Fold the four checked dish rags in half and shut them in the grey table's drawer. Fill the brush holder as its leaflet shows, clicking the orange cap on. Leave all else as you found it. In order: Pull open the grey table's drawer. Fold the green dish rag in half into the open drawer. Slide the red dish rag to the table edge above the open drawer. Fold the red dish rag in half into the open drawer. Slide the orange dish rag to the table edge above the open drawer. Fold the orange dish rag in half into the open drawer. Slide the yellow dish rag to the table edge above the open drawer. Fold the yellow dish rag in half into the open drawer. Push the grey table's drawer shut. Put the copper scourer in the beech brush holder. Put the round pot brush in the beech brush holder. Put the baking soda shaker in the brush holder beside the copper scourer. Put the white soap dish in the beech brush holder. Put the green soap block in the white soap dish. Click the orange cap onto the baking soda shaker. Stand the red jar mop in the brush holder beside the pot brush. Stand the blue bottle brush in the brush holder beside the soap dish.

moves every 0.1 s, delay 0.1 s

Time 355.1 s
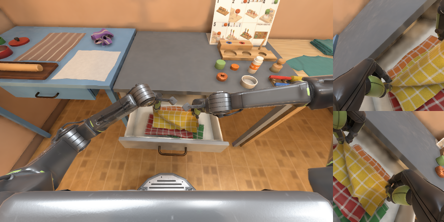C554 R536625333499600490489510599000t522562616i522574628m505540620r490543556l478542551e608544295 L489626343499600493481493402000t509459624i518452625m506455563r490457556l478458551e418599291 E500554

R500504501 L499504502
R500505501 L499504501501500500500
R500505501501500499500 L499504501
R499504501 L499505501
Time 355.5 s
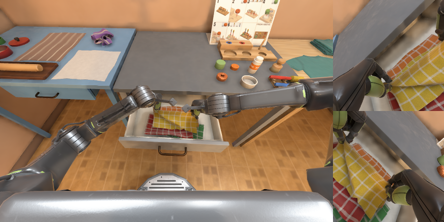C554 R536627333500600491489509599000t522562616i522574628m505540620r490543556l478542551e607545296 L489628344499600494481494402000t509459624i518452625m506455563r490457556l478458551e418599290 E500554

R499504501501500500500 L499505501501500500500
R500505500 L499505501
R500505500501501500500 L499504500
R500504501 L499504500501500500500
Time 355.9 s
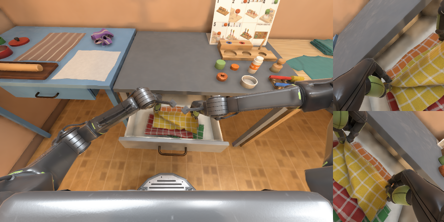C554 R536630334500600492489508599000t522562616i522574628m505540620r490543556l478542551e607547296 L489631345499600495481495402000t509459624i518452625m506455563r490457556l478458551e418600289 E500554

R500504501501500500500 L499504501
R500504500 L499505501
R500505500501500500500 L499505500501500500500
R500505500 L499504500
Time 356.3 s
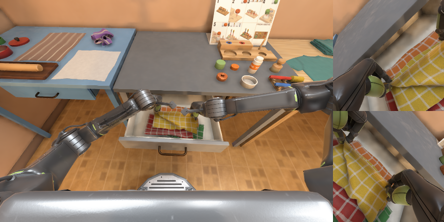C554 R536632335500600493489507599000t522562616i522574628m505540620r490543556l478542551e606549297 L489633346499600496481496402000t509459624i518452625m506455563r490457556l478458551e418601289 E500554

R500505500501500500500 L499504500
R500505500e498500502 L499505500501500500500
R500505500501500500500 L499505500
R500503500 L499504500
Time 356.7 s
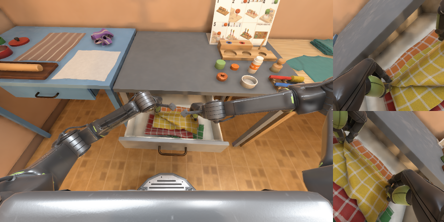C554 R536635335500600494489506599000t522562616i522574628m505540620r490543556l478542551e606550297 L489636346499600497481497402000t509459624i518452625m506455563r490457556l478458551e418602288 E500554

R500502499
R500500499
hold
hold
L499499500
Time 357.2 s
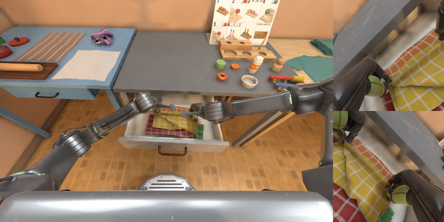C554 R536635335500600495489505599000t522562616i522574628m505540620r490543556l478542551e605550297 L489637346499600497481497402000t509459624i518452625m506455563r490457556l478458551e418602287 E500554

hold
Rt492478507i502485497m501521506r500498507l501498506 Lt508480492i503520490
R500499500t491449508i502497497m502541506 Lt507492497i501507497m500501503r500502502l500500501
R500499501t490435504i502507497m501551503 Lt506512501i498486501m500501506r500501504l501502505
R500499501t494454500i501515499m497538498r500500502 Lt506522501i497473501m500502508r500502509l501503506
R499499501t500490499i500510500m499508499r500500502l500500502 Lt506524501i497472500m500501508l501502506
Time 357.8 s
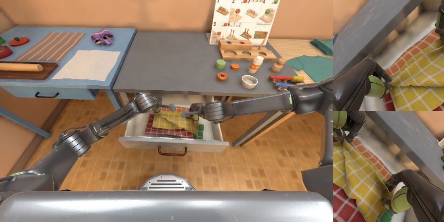C554 R536635336500600495489505599041t515518625i524571625m507577625r490541562l479540557e605550297 L488637346499600497481497402000t510461623i518450625m506456566r490458558l478459553e418602287 E500554

R499499501t502508502i499504501m500493502r500500502 Lt501514500i498484499m500500505
R499499501t502511502m501490502r500500502 Lt500505500i499496500r500500502
R499498501l500499501 Li500501500m500499501l500500501
R499498501r500499501 Lt500499500
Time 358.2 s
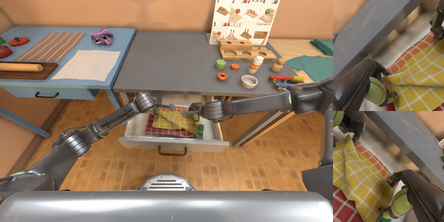C554 R536636337500600495489505599058t515510625i524581625m506583625r490541565l479540558e605550298 L489637346499600497481497402028t515482625i515423625m506457573r490459565l479461559e418602287 E500554

R499499501
R500499501
hold
hold
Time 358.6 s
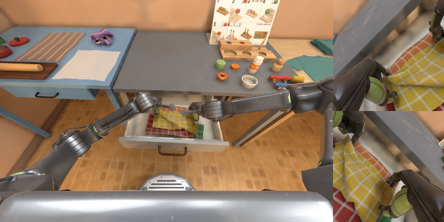C554 R536635337500600495489505599054t515512625i524581626m506582625r490540566l478539559e605550298 L489637346499600497481497402026t515482625i515425625m506456574r490459566l479461559e418602287 E500554

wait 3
R499499500t500491500i500509500m500509500 Lt500509500i500491500
R499499501t500490500i500510500 Lt500512500i500488500
R499499502
R500498502m500503500 L500498499
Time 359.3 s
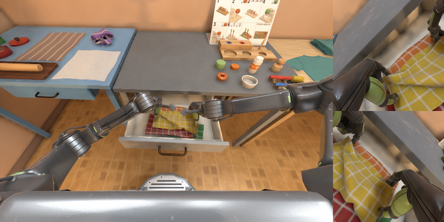C554 R536635338500600495489505599068t515505625i524589626m506589625r490540566l478539559e605550298 L489637346499600497481497402037t515489625i515417625m506456574r490459566l479461559e418602287 E500554

R500497501 L500497499
R500497501 L500496499
R499497501 L499495499
R499496501 L499495498
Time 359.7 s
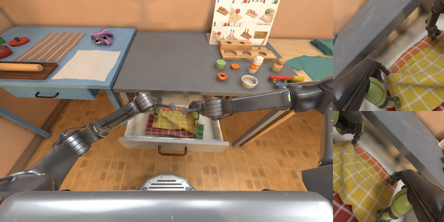C554 R536635339500600495489505599074t515502625i524591626m506591625r490540566l478539559e605550298 L489636346499600497481497402044t515494625i515413625m506456574r490459566l479461559e418602287 E500554

R500494500 L499494498
R500492500 L500492498
R500490500 L500490498
R500489499 L500489498
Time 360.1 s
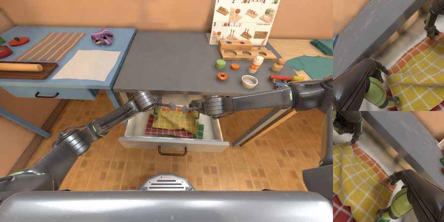C554 R536633339500600495489505599074t515502625i524591626m506592625r490540566l478539559e605548298 L489634346499600497481497402044t515494625i515413625m506456574r490459566l479461559e418601288 E500554

R500488499 L499487498
R499486500 L499486498
R499483499 L500484498e499493506
R499481499 L500481498e499492507
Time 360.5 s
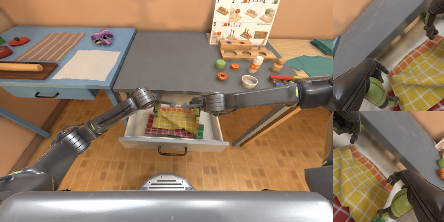C554 R536628340500600495489505599074t515502625i524591626m506592625r490540566l478539559e606546297 L488629345499600497481497402044t515494625i515413625m506456574r490459566l479461559e418600289 E500554

R500477499 L499478498e500492508
R500474499 L500474498e502491509
R499472499 L500471498
R499470500 L500469498
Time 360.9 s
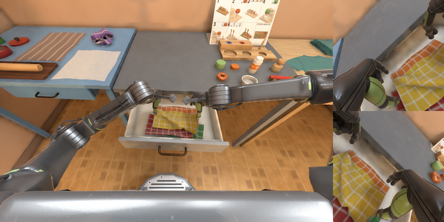C554 R536619339500600495489505599074t515502625i524591626m506592625r490540566l478539559e607540295 L489620345499600497481497402044t515494625i515413625m506456574r490459566l479461559e418597293 E500554

R500469500 L499470498
R500469499 L499469498
R499471499 L500471498
R499474500 L500475499
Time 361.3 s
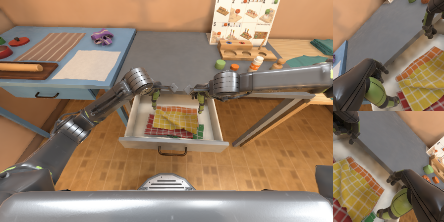C554 R536606339500600495489505599074t515502625i524591626m506592625r490540566l478539559e609534293 L488607344499600498481497402044t515494625i515413625m506456574r490459566l479461559e420592297 E500554

R499479500 L499479499
R500483499 L499482499
R500488499 L500488499
R499492499 L500492499
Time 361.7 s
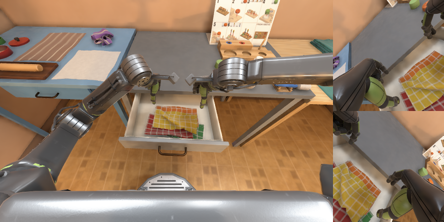C554 R536597339500600495489505599074t515502625i524591626m506592625r490540566l478539559e609530291 L488598344499600497481497402044t515494625i515413625m506456574r490459566l479461559e422588301 E500554

R499495499
L499498499
hold
hold
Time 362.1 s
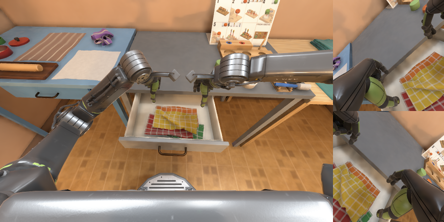C554 R536595339500600495489505599074t515502625i524591626m506592625r490540566l478539559e609529291 L489596344499600497481497402044t515494625i515413625m506456574r490459566l479461559e422587301 E500554

hold
L497502498503501499500t500495500i500506500
L495505497505503498500
L492507494506505497500i500506500
L490508492507506497500t500497500i500505500
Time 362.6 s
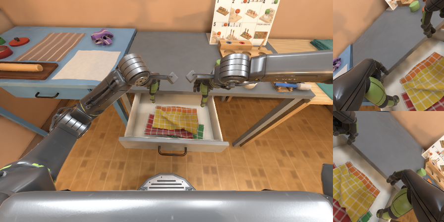C554 R536595339500600495489505599074t515502625i524591626m506592625r490540566l478539559e609529291 L488597344501600501479501402038t515490625i515418625m506456574r490459566l479461559e419588300 E500554

L489510490508507496500t500497500i500505500
L489512489509507496500t500497500i500505500
L489511487510507496500t500497500i500505500
L490511486510508496500t500496500i500505500
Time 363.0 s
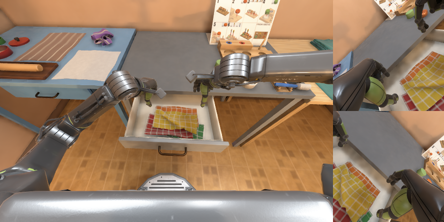C554 R536595339500600495489505599074t515502625i524591626m506592625r490540566l478539559e609529291 L484602341506599512470514406032t515487625i515424625m506456574r490459566l479461559e409593290 E500554

L490510485510508496500t500496500i500504500
L490510484510508495500t500495500i500504500e469501466
Re498496500 L490509484510508495500t500495500i500504500
L491508483510508496500t500495500i500504500
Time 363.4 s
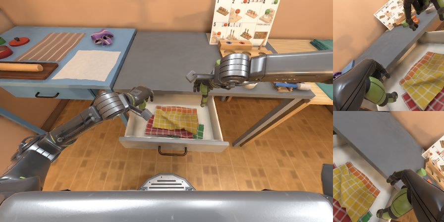C554 R536595339500600495489505599074t515502625i524591626m506592625r490540566l478539559e610529291 L480606335515596526460529413025t515482625i515429625m506456574r490459566l479461559e396596277 E500554

L491507483510508496500t500495500i500504500
L492507483509507495500t500495500i500504500
L492506482510506495500t500495500i500505500
L492505481510506494500t500495500i500505500
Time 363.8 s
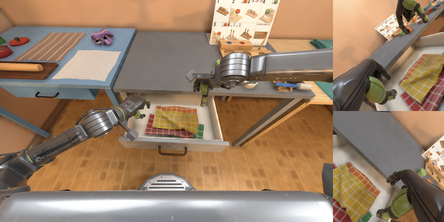C554 R536595340500600495489505599074t515502625i524591626m506592625r490540566l478539559e609527291 L477609329524590537453544423016t515476625i515434625m506456574r490459566l479461559e385594261 E500554

L492504479510505493500t499495500i500505500
L493504477510504492500t500495500i501505500
L494503474510503492500t500495500i501505500
L494503473510503492500t500495500i500505500
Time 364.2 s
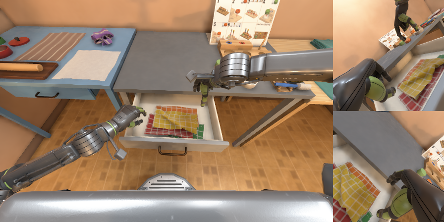C554 R536595340500600495489505599074t515502625i524591626m506592625r490540566l478539559e609527291 L474611321536580548453560435007t515470625i516440625m506456574r490459566l479461559e379590244 E500554

L495503472510503492500t500495500i500505500
L495504472510503492500t500494500i501505500
L495505472511503492500t500494500i501505500
L496507472510503492500t500494500
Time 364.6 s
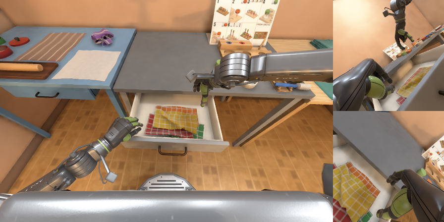C554 R536595340500600495489505599074t515502625i524591626m506592625r490540566l478539559e609528291 L472612309547567557458574447000t515463625i516446626m506456574r490459566l479461559e383593219 E500554

L498510471509499494500t500497499i500503499
L500511470507496495500t500491497i501510497m500500499r500500499l500499499
L501513469506494495500m500500497r500500497l501500497
L502516471506493495500t500495498i501506498l501500497e562495454
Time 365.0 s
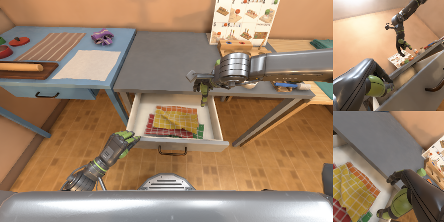C554 R537595340500600495489505599074t515502625i524591626m506592625r490540566l478539559e609528291 L471615297552555565465584458000t515460625i517448626m506456574r490459566l479461559e403597191 E500554

L502519479506493496500m500500497r500500497l500500497e555498470
L503521487505494496500m500500497r500500497l500499498e542502485
L504523496502496497500i501504499m500500497r500499498e524507498
L505524503500497499500t501495499e510510506
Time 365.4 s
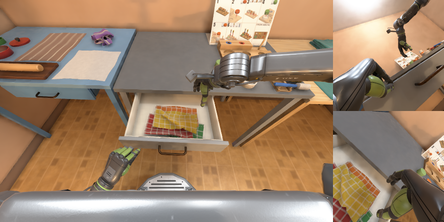C554 R536595340500600495489505599074t515502625i524591626m506592625r490540566l478539559e609528292 L471623288548546575475589462000t515460624i517449625m506456570r490459562l479461555e426596177 E500554

L506523508500498500500e502513511
L507523509500498500500e501514513
L506520510500498500500e499514513
L504515510499498500500t500496498e497511512
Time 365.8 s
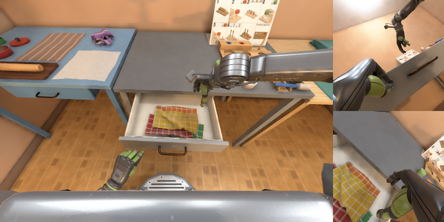C554 R536595340500600495489505599074t515502625i524591626m506592625r490540566l478539559e609528291 L474634290546544577477590462000t515460625i517449626m506456568r490459561l479460555e429601181 E500554

L502508506e497506507
Le498502502
Li501503499
hold
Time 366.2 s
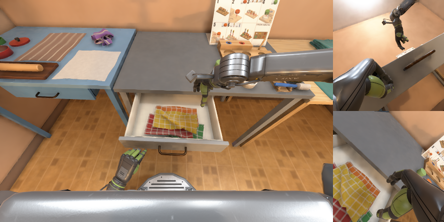C554 R536595340500600495489505599074t515502625i524591626m506592625r490540566l478539559e609528291 L475638292544545578478589461000t515461624i517449625m506456568r490459561l479460555e428604184 E500554

hold
Li500501499
L499500501t501496499m500500501r500500501l500500501
L499500502t500496499i499500500m500500502
Lr500501501l500500501
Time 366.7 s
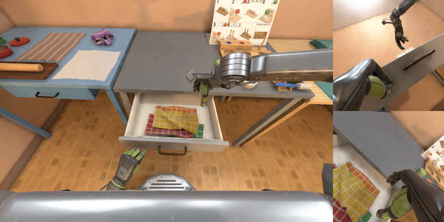C554 R536595340500600495489505599074t515502625i524591626m506592625r490540566l478539559e609527291 L475638292544545577478589461000t515462624i518451625m506456568r490459561l479460555e428604184 E500554

Lm500500502r500501501l500500501
Lt501495498i501502499m500501500
Li501503499m500500499r500500499l500500499
L500500502
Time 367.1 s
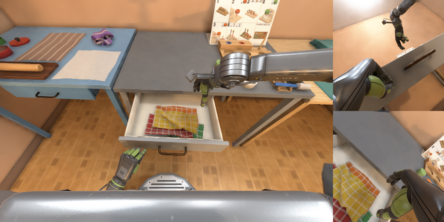C554 R536595340500600495489505599074t515502625i524591626m506592625r490540566l478539559e609527291 L475638293544545577478589461000t515461624i517450625m506457570r490460563l478460556e428604184 E500554

L500500505t500496499i500500499
L500499508
L500499508500499501500l501500500
L500499508l501500501
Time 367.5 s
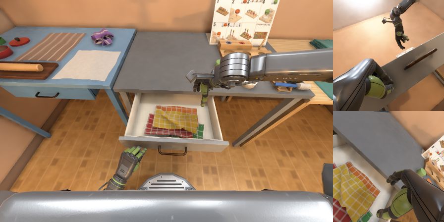C554 R536595340500600495489505599074t515502625i524591626m506592625r490540566l478539559e609527291 L475638295544545578478589461000t514462624i518451625m506456569r490459561l478460555e428606186 E500554

L500499508t500496499i500499500m500500501r500500501
L500500508l500500501
L500500509500499500500t500496498
L500500510i500498500m500500501
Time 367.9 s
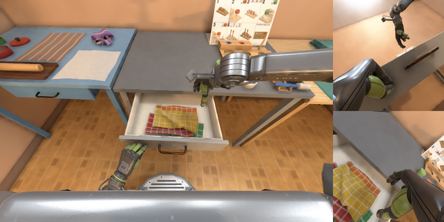C554 R536595340500600495489505599074t515502625i524591626m506592625r490540566l478539559e609527291 L475637298543545578478589461000t514462625i518452625m506456570r490459562l479460556e428607188 E500554

L500500512500498500500
L501501515500498500500t500495498i500499500m500500499
L501501518500498500500i500498500r499500499l500500499
L500500518500498500500m500500498
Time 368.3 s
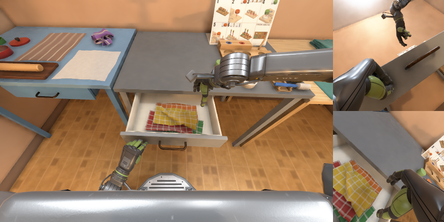C554 R536595340500600495489505599074t515502625i524591626m506592625r490540566l478539559e609527291 L475638303541545579479589460000t514463624i518452624m506456570r490459562l479460556e429610190 E500554

L500500518500498500500r500499499
L500500518500498500500r500499499
L500500518500497500500
L500500518
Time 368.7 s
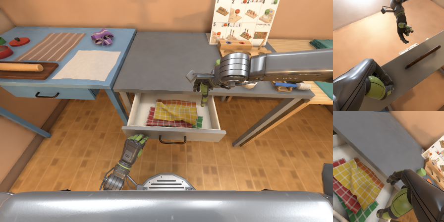C554 R536595340500600495489505599074t515502625i524591626m506592625r490540566l478539559e609527291 L476638310539545580480589460000t514463624i518452624m506456569r490459561l478460555e431614195 E500554

L500500518500498500500i500497500
L500500518501498500500t500496498i500497500
L500499518501498499500i500497500
L500499518500497499500i500497500
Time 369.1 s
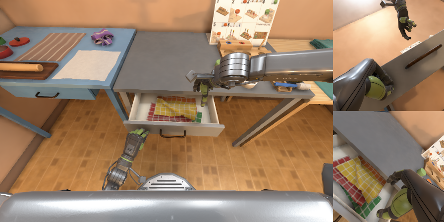C554 R536595340500600495489505599074t515502625i524591626m506592625r490540566l478539559e609527291 L476638318537544582481590460000t514463623i518452624m506456569r490459561l478460555e433617200 E500554

L501499518
L500500517500498500500
L500500517500498500500
L500500518500498500500
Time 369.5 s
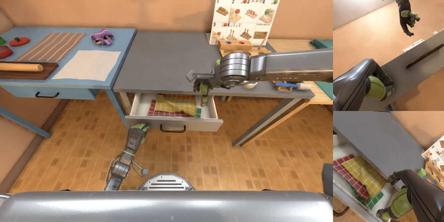C554 R536595340500600495489505599074t515502625i524591626m506592625r490540566l478539559e609527291 L476638325534544583483590460000t514463623i519453624m506456569r490459561l478460555e436620206 E500554

L501500518501498500500i500496501
L501500517501497500500
L500499517
L500499518500498500500i500496500
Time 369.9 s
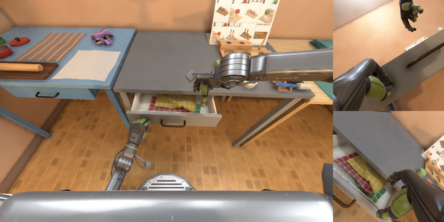C554 R536595340500600495489505599074t515502625i524591626m506592625r490540566l478539559e609527291 L477638332531543585485590460000t514463623i519453624m506456569r490459561l478460555e439623211 E500554

L500499518500498500500t500496499
L500500518500498500500
L500500517500498500500
L500500517500497500500
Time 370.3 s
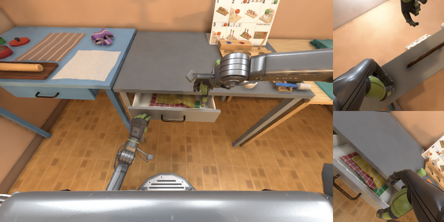C554 R536595340500600495489505599074t515502625i524591626m506592625r490540566l478539559e609527291 L477638339529543585486590460000t514463623i519453624m506456569r490459561l478460555e441625218 E500554

L500499517
L500499517500498500500
L500499517501498500500
L500500517501498500500i500495501
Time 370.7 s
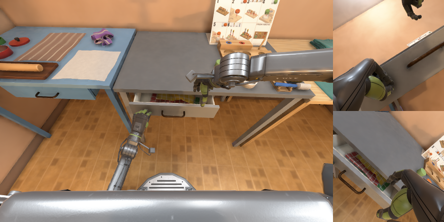C554 R536595340500600495489505599074t515502625i524591626m506592625r490540566l478539559e609527291 L477638347527543586487590459000t514463623i519453624m506456569r490459561l478460555e444626224 E500554

L500500517500498499500i500495501
L500499517500497499500i500496501
L500499517e505501516
L500499517500498500500e501500516
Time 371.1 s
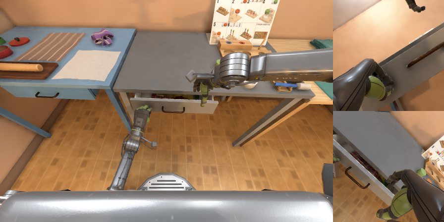C554 R536595340500600495489505599074t515502625i524591626m506592625r490540566l478539559e609527291 L478638354524542588489591460000t514463623i519453624m506456569r490459561l478460555e448627230 E500554

L500499515500498500500e501500515
L501500512i500495501e502500512
L500500510500499500500i500495501e502500510
L500499506500499500500t500497499i500496501e501500507
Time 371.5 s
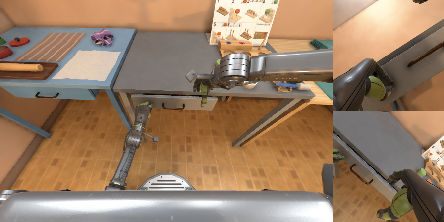C554 R536595340500600495489505599074t515502625i524591626m506592625r490540566l478539559e609528291 L478638360522542588490591459000t514463623i519452625m506456569r490459561l478460555e448627236 E500554

L500499503i500496500
hold
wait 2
L499499501
L499499503
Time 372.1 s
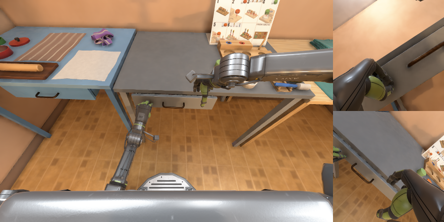C554 R536595340500600495489505599074t515502625i524591626m506592625r490540566l478539559e609528291 L478638361521542588490591459000t514463623i519453624m506456569r490459561l478460555e449627237 E500554

L500500505i500495501
L500500505i500495501e496500507
L500499505i500496501e495500507
L499499505i500496500
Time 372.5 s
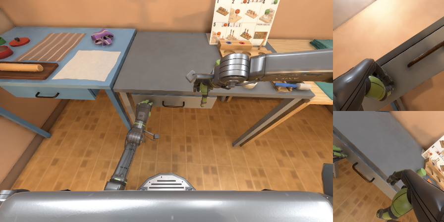C554 R536595340500600495489505599074t515502625i524591626m506592625r490540566l478539559e609528291 L478638363521542588490591459000t514463623i519452625m506456569r490459561l478460555e448627239 E500554

L499499505
L500500505
L500500506
L499499506
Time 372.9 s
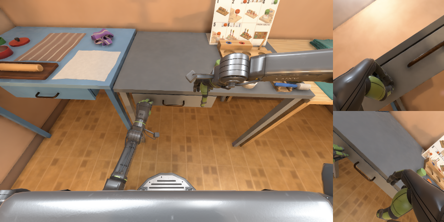C554 R536595340500600495489505599074t515502625i524591626m506592625r490540566l478539559e609528291 L478638365521542588490591459000t514463623i519453624m506456569r490459561l478460555e447627241 E500554

L499499505t501496499
L499499505
L499499505
L499499505
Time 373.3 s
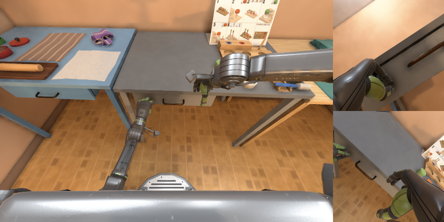C554 R536595340500600495489505599074t515502625i524591626m506592625r490540566l478539559e609528291 L478638367521542588490591459000t514463623i519453624m506456569r490459561l478460555e447627244 E500554

L499500507i500494501
L499500500t501496498i500493501
Lt501496498i500492501
Li500494501
